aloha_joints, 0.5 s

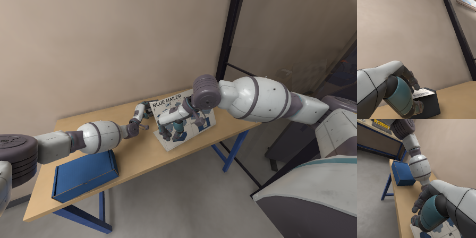R joints 64 68 -54 139 72 -65 17, 461 -160 235, -1 -1 -100, 64 77 -1, 7, tips 21 44 153, 30 71 154, 6 72 154. L joints 86 14 -118 68 126 39 -8, 880 -161 82, 52 -64 -57, -68 10 -73, 31, tips 21 -32 153, 30 -84 154, 6 -84 154. Torso joints 555. Base. Head -25 42. Camera 122 -36 662, 67 -31 -67, -42 -91 0
[1.507, 0.249, -2.055, 1.185, 2.199, 0.683, -0.139, 0.26, 0.021, -0.032, 0.153, 0.030, -0.084, 0.154, 0.006, -0.084, 0.154, 1.114, 1.185, -0.950, 2.421, 1.261, -1.143, 0.302, 0.05, 0.021, 0.044, 0.153, 0.030, 0.071, 0.154, 0.006, 0.072, 0.154, 0.555, 0.000, 0.000, 0.000, -0.436, 0.732]

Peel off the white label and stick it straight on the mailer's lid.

[1.508, 0.199, -2.062, 1.118, 2.207, 0.669, -0.116, 0.26, 0.021, -0.032, 0.153, 0.030, -0.084, 0.154, 0.006, -0.084, 0.154, 1.113, 1.185, -0.951, 2.420, 1.261, -1.142, 0.302, 0.06, 0.021, 0.045, 0.153, 0.030, 0.071, 0.154, 0.006, 0.072, 0.154, 0.555, 0.000, 0.000, 0.000, -0.435, 0.732]
